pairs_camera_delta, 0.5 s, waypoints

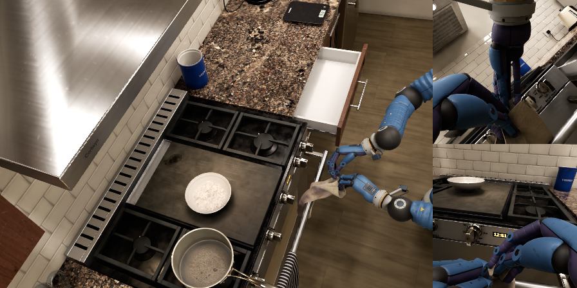R 460 123 1549, -31 87 37, -82 -45 36, 0, tips 12 42 143, 24 43 141, 6 52 145, -11 42 138. L 496 154 1548, -34 9 94, 65 75 16, 0, tips 8 -36 143, 16 -45 143, 5 -50 145, -11 -42 138. Camera 2310, -17 -59 -79

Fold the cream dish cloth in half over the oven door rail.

R: position x=-71 y=-44 z=-13 rotation rx=-3.5 ry=+8.7 rz=+3.2 thumb thumb_x=+5 thumb_y=+26 thumb_z=-6 index index_x=-5 index_y=-12 index_z=-7 middle middle_x=-1 middle_y=-15 middle_z=-8 ring ring_x=+0 ring_y=+0 ring_z=+0 | L: position x=-70 y=-58 z=-31 rotation rx=-3.4 ry=+9.7 rz=+1.7 thumb thumb_x=+9 thumb_y=-30 thumb_z=-5 index index_x=+3 index_y=+18 index_z=-9 middle middle_x=+1 middle_y=+13 middle_z=-8 ring ring_x=+0 ring_y=-1 ring_z=+0
